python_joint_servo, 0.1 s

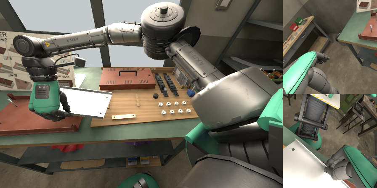R joints 116 12 -111 78 -44 78 83, 459 26 112, 19 -9 -98, -86 47 -20, 0, tips 17 40 124, 21 52 126, 6 50 125, -12 47 121, -28 49 109. L joints 88 112 -70 137 68 -75 62, 376 420 169, -1 1 -100, -85 -52 0, 96, tips 15 12 123, 21 -106 124, 4 -106 125, -13 -107 122, -28 -104 102. Torso joints 215. Base. Head -35 37. Camera 138 -55 448, 55 -46 -70, -57 -82 9
right.servo_j([2.030, 0.209, -1.945, 1.355, -0.760, 1.369, 1.448])
right.gripper.move(0.000)
right.move_thumb(0.017, 0.040, 0.124)
right.move_index(0.021, 0.052, 0.126)
right.move_middle(0.006, 0.050, 0.125)
right.move_ring(-0.012, 0.047, 0.121)
right.move_little(-0.028, 0.049, 0.109)
left.servo_j([1.532, 1.947, -1.216, 2.398, 1.187, -1.313, 1.075])
left.gripper.move(0.096)
left.move_thumb(0.015, 0.012, 0.123)
left.move_index(0.021, -0.106, 0.124)
left.move_middle(0.004, -0.106, 0.125)
left.move_ring(-0.013, -0.107, 0.122)
left.move_little(-0.028, -0.104, 0.102)
torso.move(0.215)
base.move(0.000, 0.000, 0.000)
head.move(-0.614, 0.643)

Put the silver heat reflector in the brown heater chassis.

right.servo_j([2.025, 0.188, -1.946, 1.328, -0.760, 1.376, 1.446])
right.move_thumb(0.021, 0.081, 0.099)
right.move_index(0.018, 0.027, 0.113)
right.move_middle(0.005, 0.039, 0.119)
right.move_ring(-0.012, 0.046, 0.121)
left.servo_j([1.528, 1.943, -1.224, 2.380, 1.186, -1.300, 1.065])
base.move(0.017, 0.028, -0.001)
